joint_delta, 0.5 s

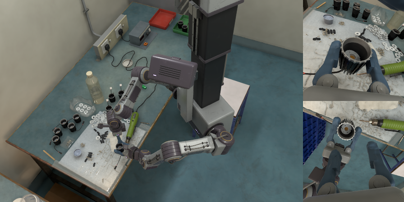R joints 137 3 37 79 50 -55 2, 450 -123 219, -1 0 -100, -32 -95 0, 46. L joints 109 -10 21 87 -39 30 -54, 468 -117 123, 51 -82 -26, -85 -53 0, 42. Torso joints 403. Base. Camera 589 766 1632, -22 -57 -79, -88 46 -8

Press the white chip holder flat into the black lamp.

R417534485530458609512500 L500500500500500500500494 B500500500
